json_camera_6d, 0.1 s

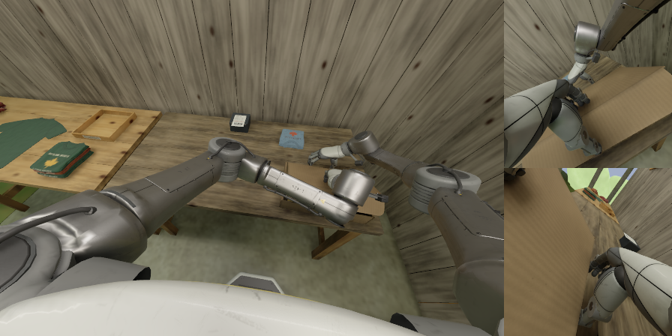R 351 -2 865, -4 61 79, -94 -29 17, 81, tips 11 2 134, 25 100 135, 7 100 135, -12 100 132. L 312 94 642, 9 63 77, -22 77 -60, 85, tips 11 -4 135, 25 -104 136, 7 -108 136, -11 -104 131. Base. Head 9 52. Camera 735, 0 -62 -79
{"right": {"position": [0.351, -0.002, 0.865], "rotation": [-0.327, 0.741, -0.587, -0.944, -0.286, 0.166], "gripper": 0.081, "thumb": [0.011, 0.002, 0.134], "index": [0.025, 0.100, 0.135], "middle": [0.007, 0.100, 0.135], "ring": [-0.012, 0.100, 0.132]}, "left": {"position": [0.312, 0.094, 0.642], "rotation": [0.971, 0.113, -0.211, -0.220, 0.766, -0.604], "gripper": 0.085, "thumb": [0.011, -0.004, 0.135], "index": [0.025, -0.104, 0.136], "middle": [0.007, -0.108, 0.136], "ring": [-0.011, -0.104, 0.131]}, "base": [0.000, 0.000, 0.000], "head": [0.150, 0.900]}

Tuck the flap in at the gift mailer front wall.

{"right": {"position": [0.351, -0.002, 0.865], "rotation": [-0.327, 0.741, -0.586, -0.944, -0.286, 0.166], "gripper": 0.082, "thumb": [0.011, 0.002, 0.134], "index": [0.025, 0.100, 0.135], "middle": [0.007, 0.100, 0.135], "ring": [-0.012, 0.100, 0.132]}, "left": {"position": [0.312, 0.094, 0.642], "rotation": [0.971, 0.113, -0.210, -0.220, 0.766, -0.604], "gripper": 0.074, "thumb": [0.010, -0.012, 0.135], "index": [0.024, -0.097, 0.136], "middle": [0.007, -0.104, 0.136], "ring": [-0.011, -0.102, 0.131]}, "base": [0.000, 0.000, 0.000], "head": [0.150, 0.900]}
